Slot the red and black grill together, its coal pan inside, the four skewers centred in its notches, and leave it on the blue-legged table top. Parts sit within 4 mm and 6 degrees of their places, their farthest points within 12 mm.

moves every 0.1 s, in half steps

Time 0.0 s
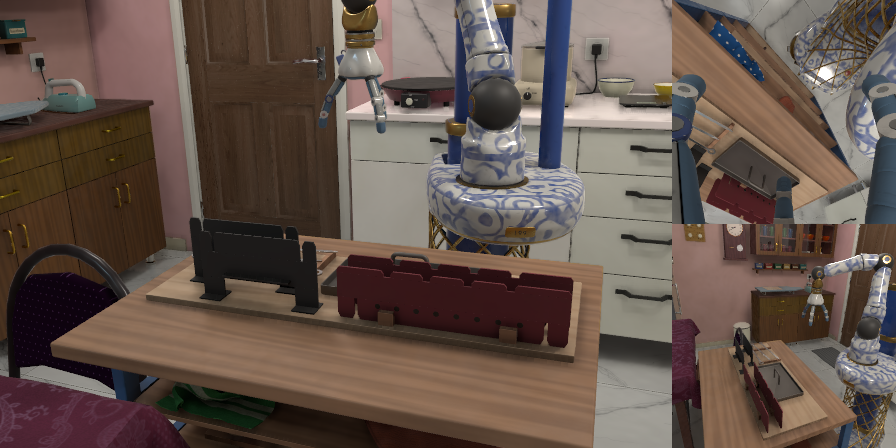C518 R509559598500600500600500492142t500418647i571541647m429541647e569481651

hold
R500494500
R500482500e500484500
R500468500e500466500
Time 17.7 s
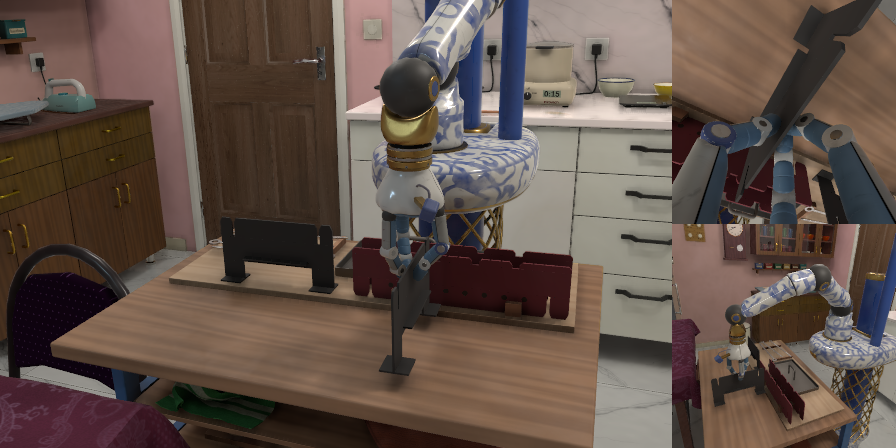C518 R521589466500600501406500533000t500489645i505502645m495502646e556494532

hold
hold
hold
R499508503498500501500
R499520503498502501500
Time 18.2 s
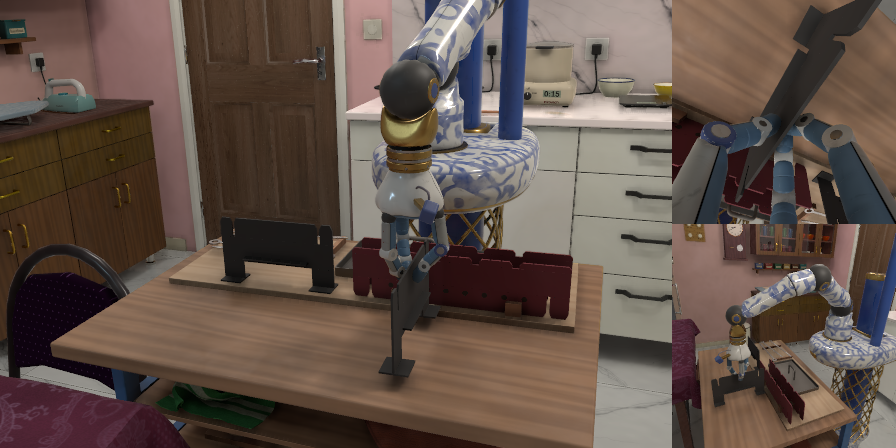C518 R521591466500600500406500534000t500489645i505502645m495502646e556494532

R499524503498502501500
R498520501
hold
hold
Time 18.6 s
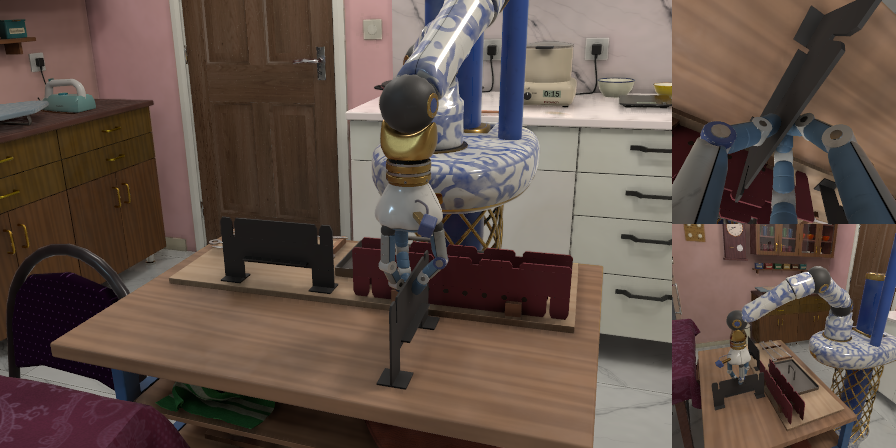C518 R521594466500600499406500534000t500489645i505502645m495502646e556496531

R500496500
hold
R501500502t500517490i478488483m523487482
Rt500506497i492496495m509495495
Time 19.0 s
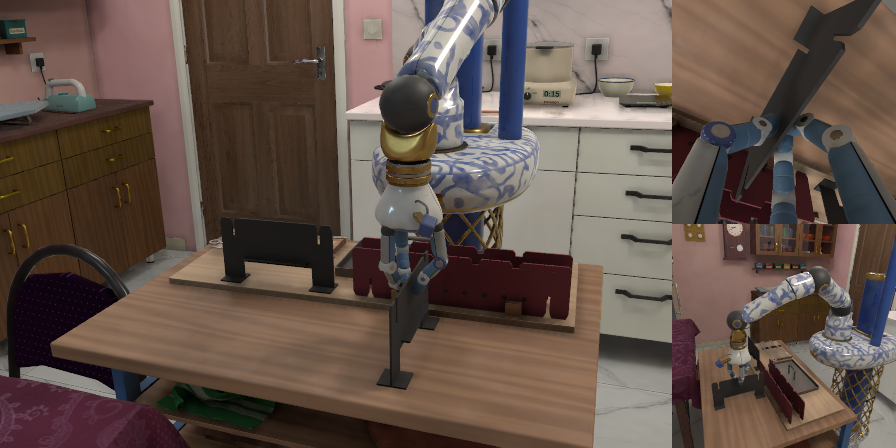C518 R521595466500600499406500534000t500489645i506502645m495502646e556496531

Rt500499500i501500500m499500500
R500498500t500499500i501500500m499500500
Rt500499499i501500499m498500499
Rt500498499i501501499m498501499
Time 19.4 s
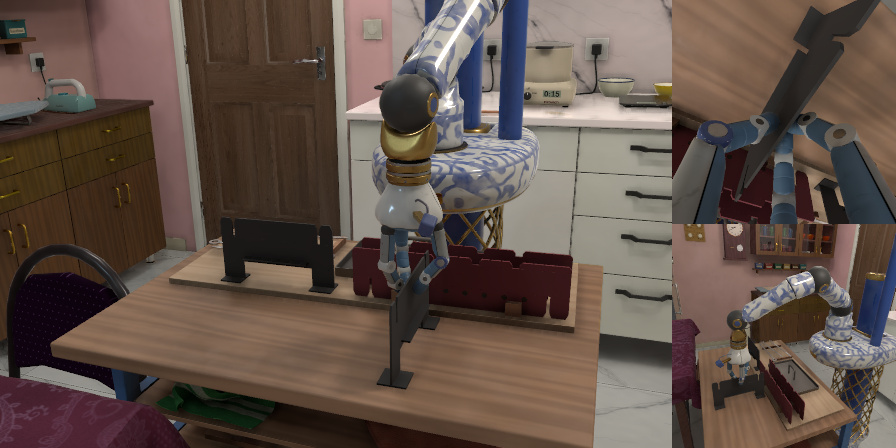C518 R521594466500600499406500534004t500486646i508504646m493504646e556496531

R500500500t500495500i506503500m494503500
Rt500492501i509505501m489506500
Rt500494501i508505501
Rt500498501m494504501
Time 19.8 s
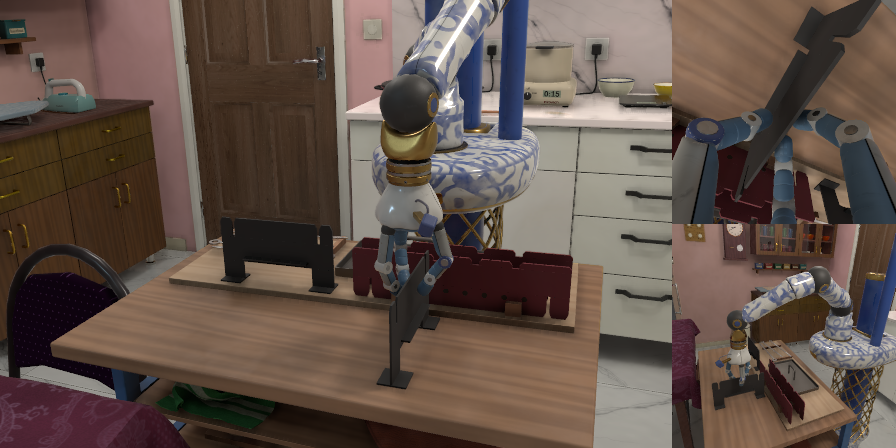C518 R521594466500600499406500534022t500479646i516508646m484509646e556496531

Rt500502500
Rt500502500
R500496500m501500500
R499480503
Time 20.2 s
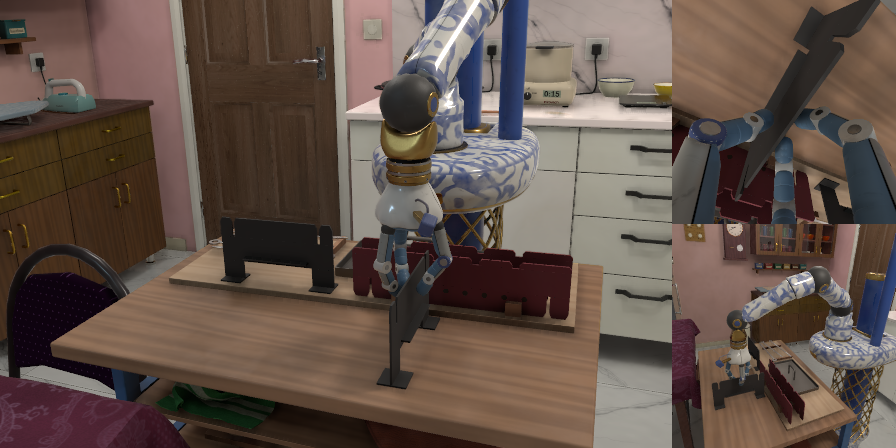C518 R521594466500600499406500534022t500481646i517509647m483510647e556496531

R494460506500498500500
R478436524500486500500
R459422542500470500500
R440432563500452500500e475434539
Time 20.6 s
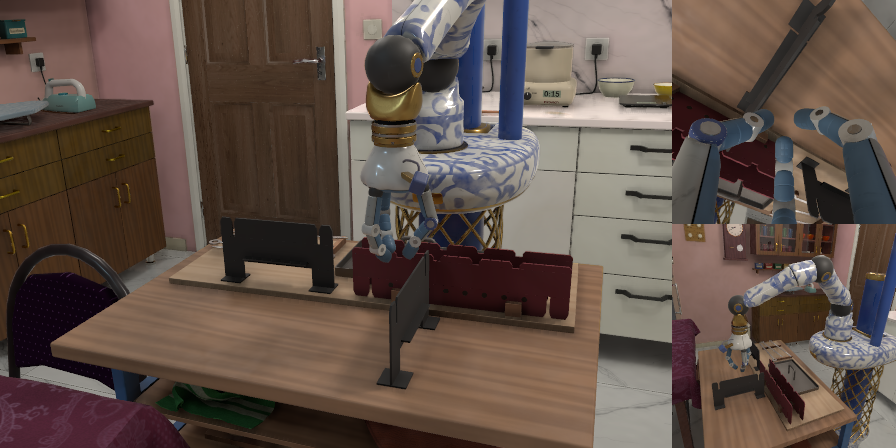C518 R516582470500600499403500524022t500481646i517509647m484510647e554487536

R429454575502438499500
R425474576503432501500
R427486575503430501500
R431494572502430499500
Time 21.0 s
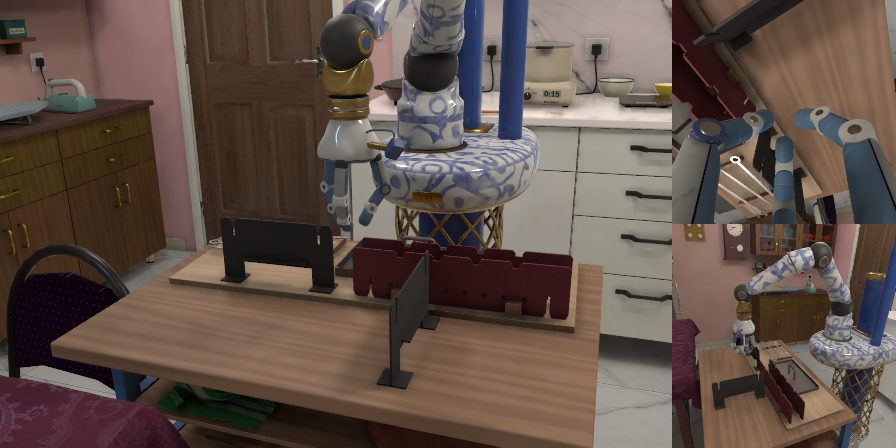C518 R501576486500600499402499478022t500481646i517509647m484510647e546476544

R432498570502430499500
R433500567502432499500
R432500570501432502500
R429502573501430502500
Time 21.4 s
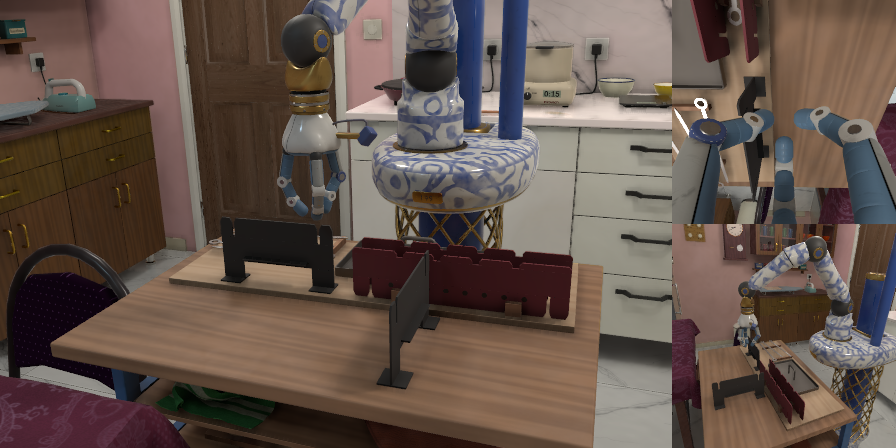C518 R485576502500600499429499430022t500481646i517509647m484510647e535470551

R424504579502430499500
R424512579502438499500e449492525
R429518575500450500500e454498521
R450524554501468502500
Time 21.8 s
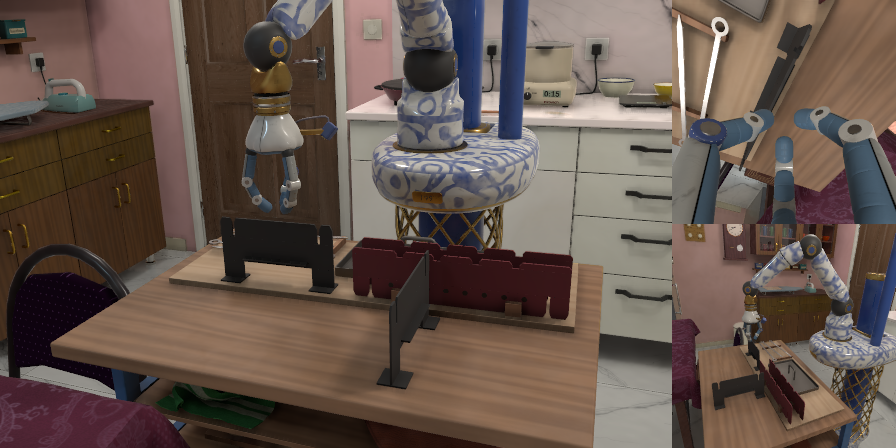C518 R470579518501600499463499407022t500481646i517509647m484510647e524468557

R470526532501484502500
R487518512
hold
hold
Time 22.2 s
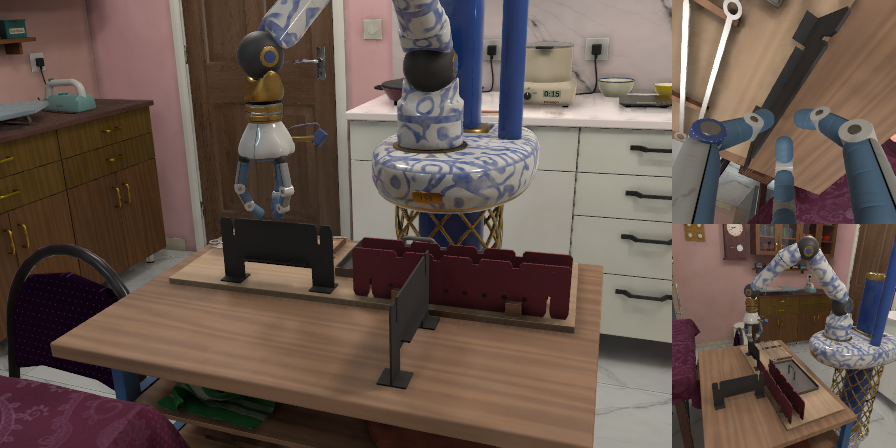C518 R468582520500600499467499406022t500481646i517509647m484510647e521469557

R500500500
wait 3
R502502499
hold
R500500500
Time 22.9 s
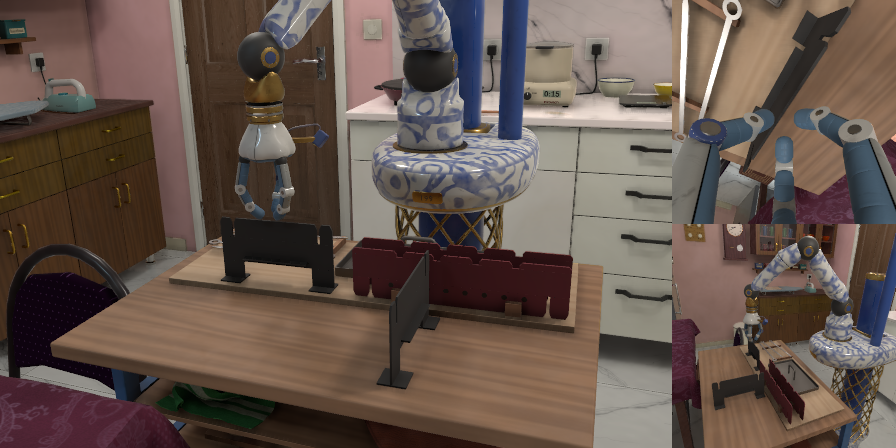C518 R468582520500600499467499406022t500481646i517509647m484510647e521469557

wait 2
R500512500
R499526498502500499500
R499536498
R500536500
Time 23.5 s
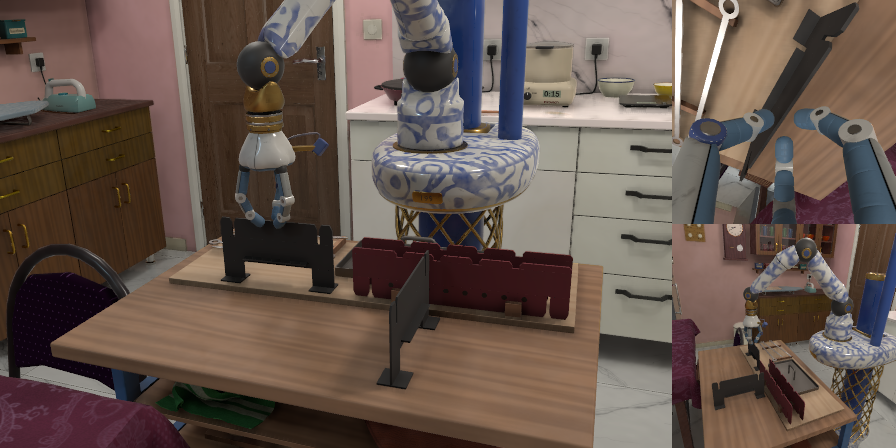C518 R468586520500600500467500406022t500481646i517509647m484510647e519471554

R499530503
R500520500
R500510500
hold
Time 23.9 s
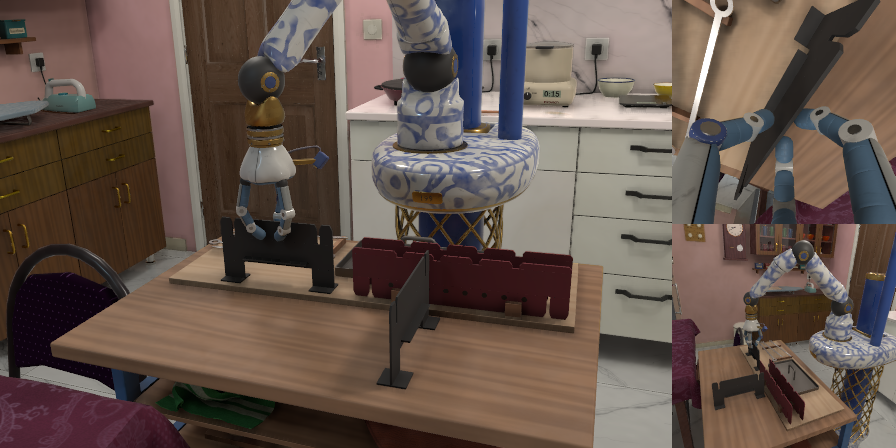C518 R468591520500600500467500406022t500481646i517509647m484510647e518474553

hold
hold
Rt500505500i496498500m505497500
hold
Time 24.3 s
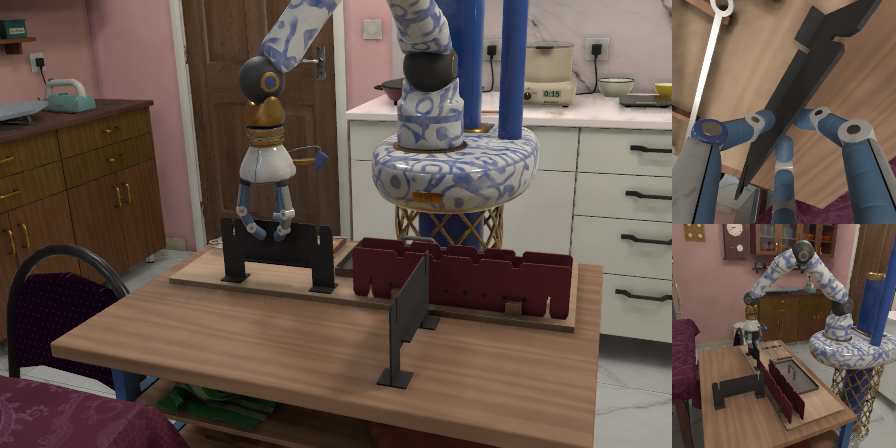C518 R468591520500600500467500406018t500483647i515509647m485509647e518473553

Rt500505500i496498500m505497500
Rt500505500i495498500m505497500
Rt500505500i496498500m505497500
Rt500499500i496497500m505497500
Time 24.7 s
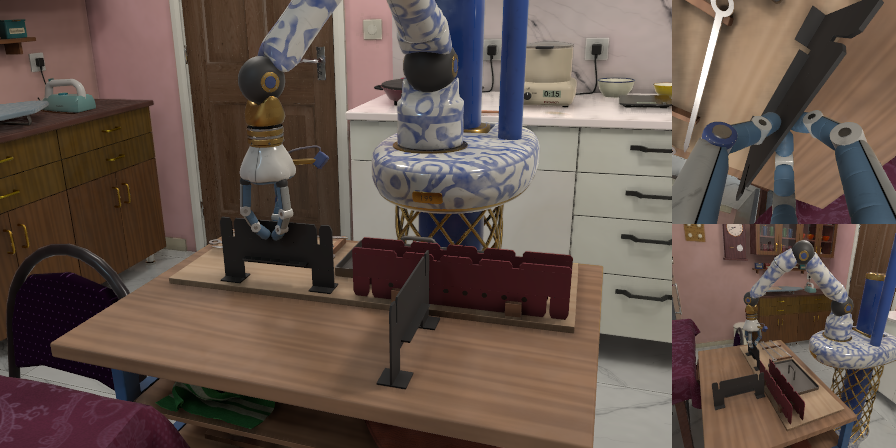C518 R468591520500600500467500406007t500488647i511506647m491506647e518473553

Rt500499500i495497500m505497500
Rm505497500
Ri495497500m504497499
Rt500506497i494496496m507495495
Rt500515492i482490487m519489486
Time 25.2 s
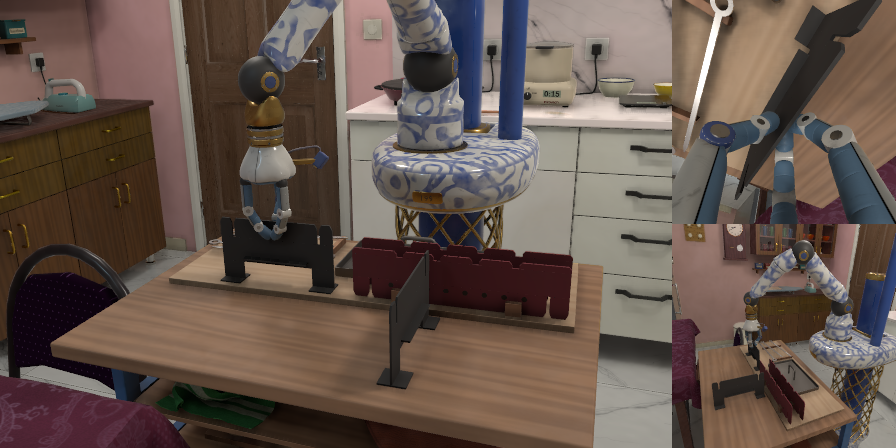C518 R468591520500600500467500406002t500487647i507504648m494503648e518473553

Rt500523486i473485476m528484475
R499494496500498500500t500524485i471484474m530483472
R496482489500494500500
R493474479500484500500
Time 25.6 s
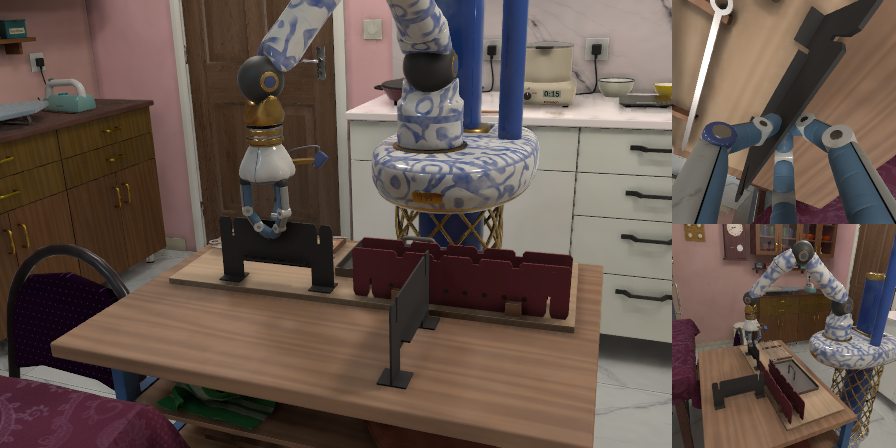C518 R467591520500600500467500405000t500489646i506503646m496502646e518473553

R488474470500468500500m529483473
R487480464500456500500
R486486462500450500500
R487490464499448498500
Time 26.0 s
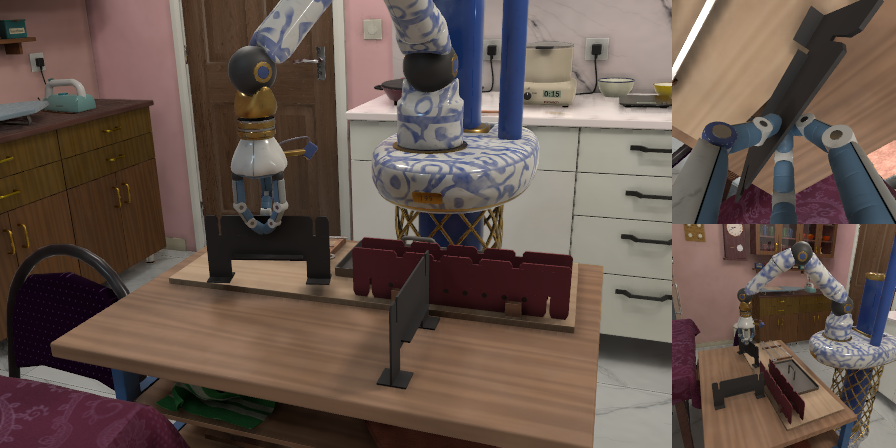C518 R465586512500600500496500400000t500490646i506503646m496502646e516475553

R487494466499446498500
R488496468498446501500
R490496468498448501500
R490496469498448501500
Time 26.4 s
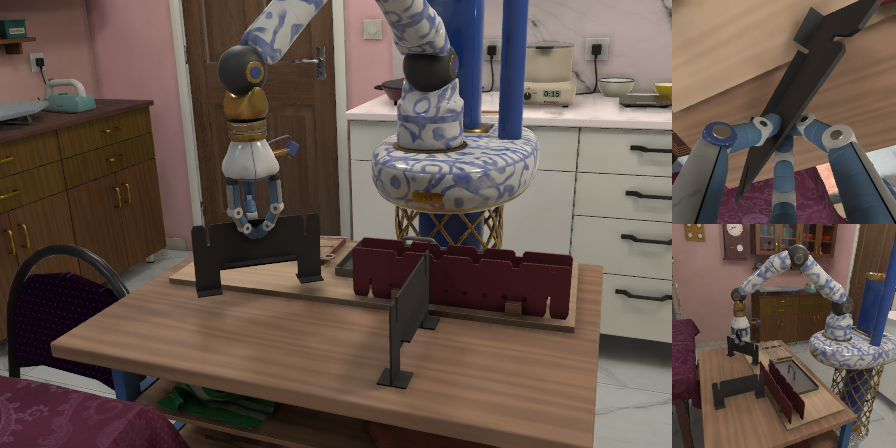C518 R462586505501600500534500406000t500490646i506503646m496502646e511478552

R488498470500448500500
R490498469500448500500
R490498469500448500500
R490498468498448501500e486520490
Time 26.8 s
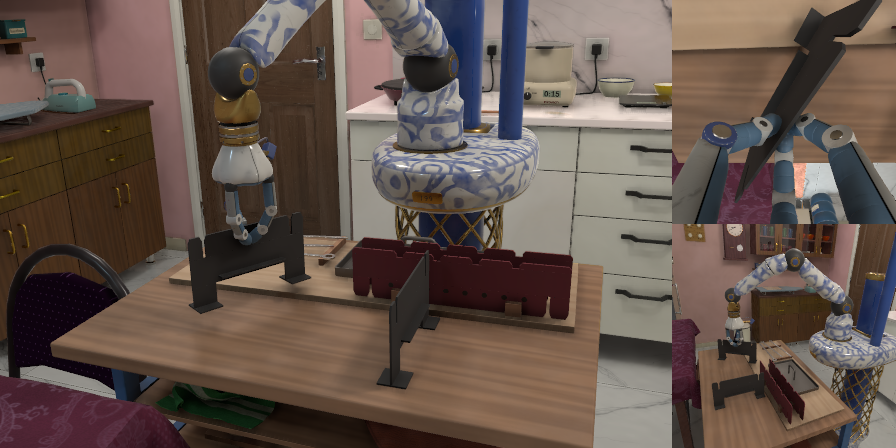C518 R460586499501600500566500425000t500490646i506503646m496502646e507482550

R490500468498448501500
R489500464500448500500
R486502462500452500500
R487506466500462500500
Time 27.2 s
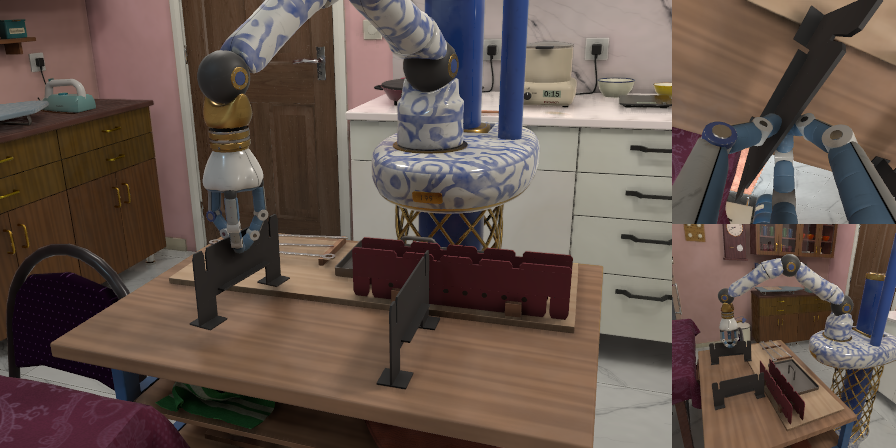C518 R458587491501600500589500454000t500490646i506503646m496502646e504488548

R492512473498476501500
R495510483498486501500
hold
hold
